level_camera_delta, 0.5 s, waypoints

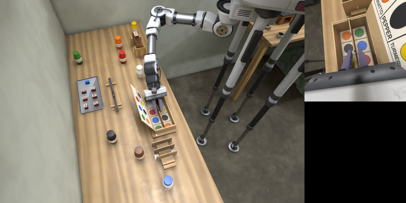R 29 908 570, 18 79 -59, -96 0 -30, 18. Base. Camera 1755, 0 82 57, 100 0 0

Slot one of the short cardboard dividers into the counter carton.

R501462502499506500510
